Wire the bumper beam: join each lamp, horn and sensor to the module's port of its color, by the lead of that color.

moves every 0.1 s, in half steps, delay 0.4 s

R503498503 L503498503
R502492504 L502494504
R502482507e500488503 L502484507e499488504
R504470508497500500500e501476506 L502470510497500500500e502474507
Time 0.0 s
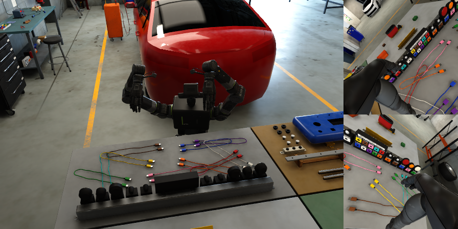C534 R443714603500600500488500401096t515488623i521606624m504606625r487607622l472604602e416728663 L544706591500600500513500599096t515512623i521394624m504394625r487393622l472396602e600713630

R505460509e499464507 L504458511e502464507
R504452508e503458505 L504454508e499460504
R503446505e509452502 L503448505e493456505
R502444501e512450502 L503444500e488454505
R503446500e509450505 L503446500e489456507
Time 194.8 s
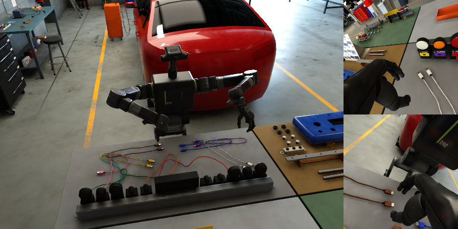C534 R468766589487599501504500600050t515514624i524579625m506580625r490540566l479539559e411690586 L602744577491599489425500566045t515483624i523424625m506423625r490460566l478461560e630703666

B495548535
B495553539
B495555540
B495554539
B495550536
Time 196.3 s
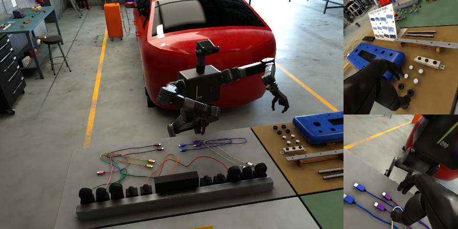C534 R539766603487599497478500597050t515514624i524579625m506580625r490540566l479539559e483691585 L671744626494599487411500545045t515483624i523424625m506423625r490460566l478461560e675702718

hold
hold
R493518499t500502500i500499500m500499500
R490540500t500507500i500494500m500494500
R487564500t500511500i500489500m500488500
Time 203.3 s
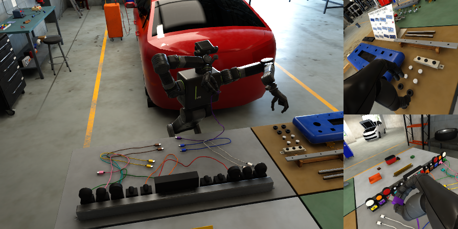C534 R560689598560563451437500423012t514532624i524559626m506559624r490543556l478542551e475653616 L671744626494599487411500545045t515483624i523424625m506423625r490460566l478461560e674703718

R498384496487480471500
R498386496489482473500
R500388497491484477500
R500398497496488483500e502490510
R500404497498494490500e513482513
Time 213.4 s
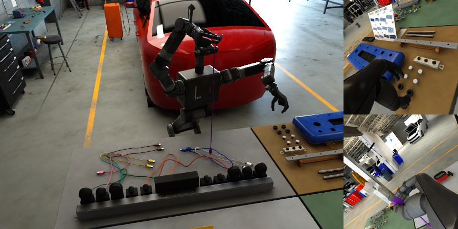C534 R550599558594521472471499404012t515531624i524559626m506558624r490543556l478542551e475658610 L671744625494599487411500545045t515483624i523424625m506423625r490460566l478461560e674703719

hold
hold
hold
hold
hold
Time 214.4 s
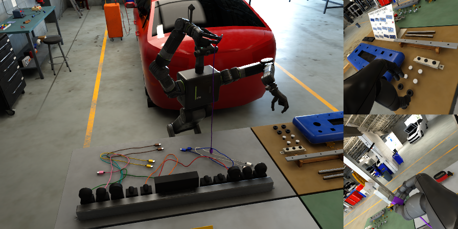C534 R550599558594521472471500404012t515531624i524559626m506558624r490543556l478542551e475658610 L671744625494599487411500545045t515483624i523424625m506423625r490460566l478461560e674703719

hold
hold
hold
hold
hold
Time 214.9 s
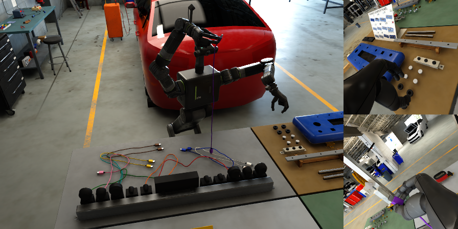C534 R550599558594521472471500404012t515531624i524559626m506558624r490543556l478542551e475658610 L671744625494599487411500545045t515483624i523424625m506423625r490460566l478461560e674703719

hold
Rt504527489
hold
R499502502
R501510506
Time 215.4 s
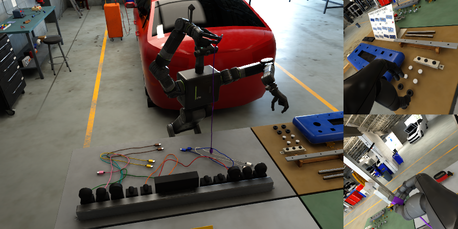C534 R550599558594521472471500404012t515531624i524559626m506558624r490543556l478542551e475658610 L671744625494599487411500545045t515483624i523424625m506423625r490460566l478461560e674703719

R503524513
R505538519
R510550526e462520492
R513556531502498501500
R518562541502498504500
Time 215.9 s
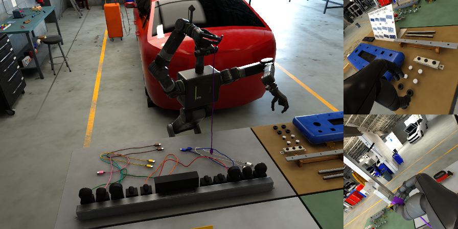C534 R550600559594521472471499404012t515532624i524559626m506559624r490543556l478542551e474658609 L671744625494599487411500545045t515483624i523424625m506423625r490460566l478461560e674703719

R524566549501500506500
R529570555502500507500
R531572562504500508500
R532576565502498510500
R530574564502498510500
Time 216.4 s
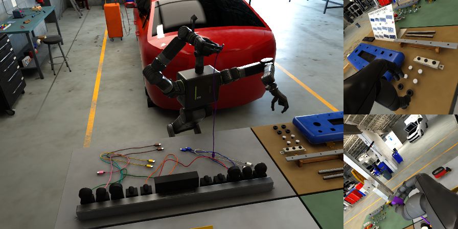C534 R554615568593523472472500404012t515532624i524559626m506559624r490543556l478542551e466664607 L671744625494599487411500545045t515483624i523424625m506423625r490460566l478461560e674703719

R531574562504500508500e502492507
R533574564504500508500
R533572564502500510500
R530570561502500510500
R525558552502498507500
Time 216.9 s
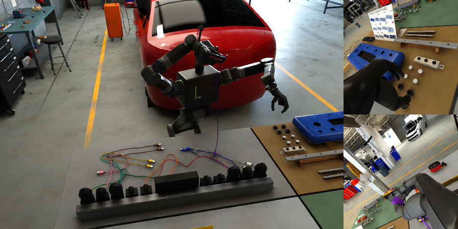C534 R564637586591530473471499404012t515532624i524559626m506559624r490543556l478542551e463665607 L671744625494599487411500545045t515483624i523424625m506423625r490460566l478461560e674703719

R519542537503498505500
R509526520
R502510507
hold
hold
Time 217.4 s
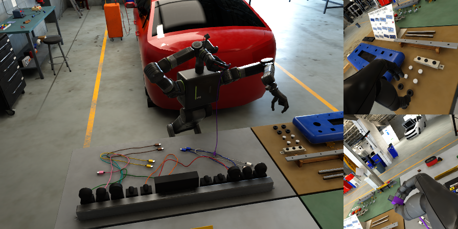C534 R571653600589536473472499404012t515532624i524559626m506559624r490543556l478542551e467662608 L671744625494599487411500545045t515483624i523424625m506423625r490460566l478461560e674703719

hold
hold
hold
hold
hold
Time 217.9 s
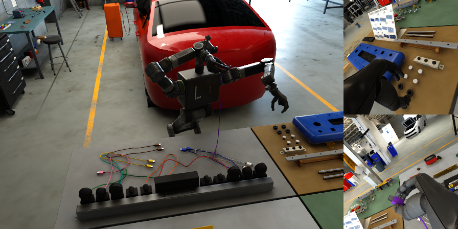C534 R572655601589537474472500404012t515532624i524559626m506559624r490543556l478542551e469661608 L671744625494599487411500545045t515483624i523424625m506423625r490460566l478461560e674703719

hold
hold
R492490488498500499500
R486480473498500496500
R478464451498500493500
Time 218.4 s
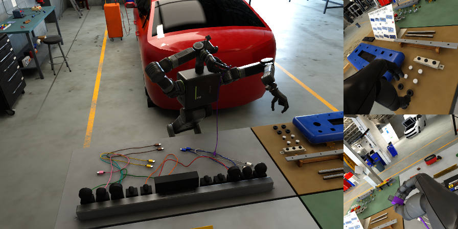C534 R572655601589537474472500404012t515532624i524559626m506559624r490543556l478542551e469661608 L671744625494599487411500545045t515483624i523424625m506423625r490460566l478461560e674703719

R471452432498500490500
R467444421497500487500
R465442419497500487500e474522494
R466438422495500488500
R468434429496500489500
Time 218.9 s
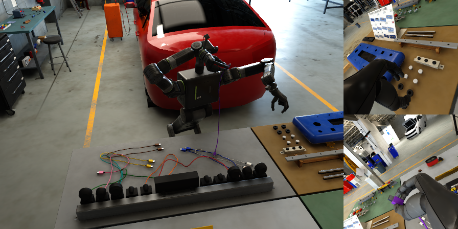C534 R570649594590534473472499404012t515532624i524559626m506559624r490543556l478542551e466663607 L671744626494599487411500545045t515483624i523424625m506423625r490460566l478461560e674703719

R476432444498502490500
R485428464498502493500
R493424484
R497420497
R499418502
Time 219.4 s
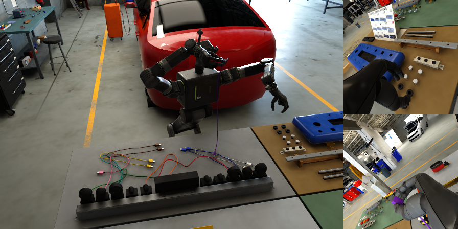C534 R562633575593524473472500404012t515532624i524559626m506559624r490543556l478542551e461669605 L671744625494599487411500545045t515483624i523424625m506423625r490460566l478461560e674703719

R499420502
R497422500
R497428500
R497444500
R497462500
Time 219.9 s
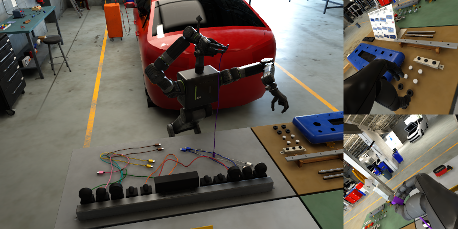C534 R561613571594522472472499404012t515532624i524559626m506559624r490543556l478542551e468662607 L671744625494599487411500545045t515483624i523424625m506423625r490460566l478461560e674703719

R496482499
hold
hold
hold
hold
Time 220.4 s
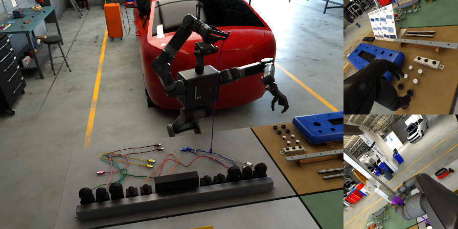C534 R561599572593522472472499404012t515532624i524559626m506559624r490543556l478542551e478655613 L671744625494599487411500545045t515483624i523424625m506423625r490460566l478461560e674703719

hold
hold
hold
hold
hold
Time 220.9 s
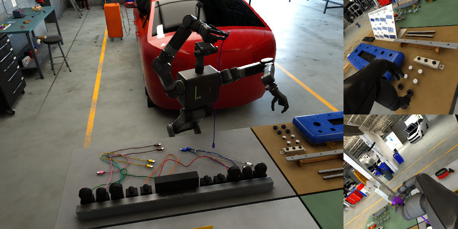C534 R560599571593522472471499404012t515532624i524559626m506559624r490543556l478542551e478654613 L671744625494599487411500545045t515483624i523424625m506423625r490460566l478461560e674703719

hold
hold
hold
hold
hold
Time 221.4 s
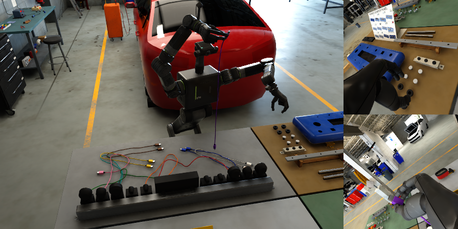C534 R561599571594522472471499404012t515532624i524559626m506559624r490543556l478542551e478654613 L671744625494599487411500545045t515483624i523424625m506423625r490460566l478461560e674703719

hold
hold
hold
hold
hold
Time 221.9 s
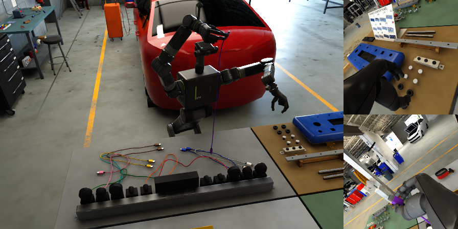C534 R561599571594522472471499404012t515532624i524559626m506559624r490543556l478542551e478654613 L671744625494599487411500545045t515483624i523424625m506423625r490460566l478461560e674703719

hold
hold
hold
hold
hold
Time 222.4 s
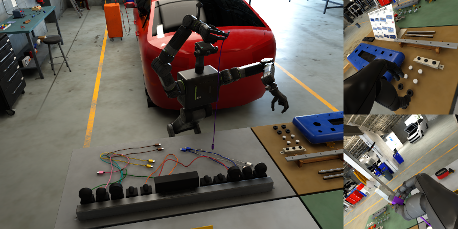C534 R561599571594522472471499404012t515532624i524559626m506559624r490543556l478542551e478654613 L671744625494599487411500545045t515483624i523424625m506423625r490460566l478461560e674703719

hold
hold
hold
hold
hold
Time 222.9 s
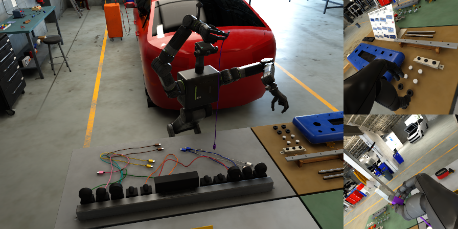C534 R561599571594522472471499404012t515532624i524559626m506559624r490543556l478542551e478654613 L671744625494599487411500545045t515483624i523424625m506423625r490460566l478461560e674703719

hold
hold
hold
hold
hold
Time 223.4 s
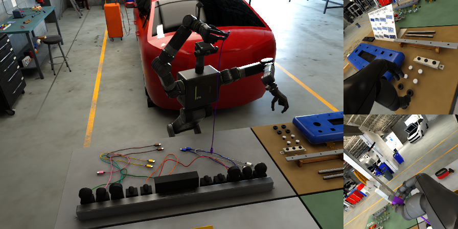C534 R561599571594522472471499404012t515532624i524559626m506559624r490543556l478542551e478654613 L671744625494599487411500545045t515483624i523424625m506423625r490460566l478461560e674703719

hold
hold
hold
hold
hold
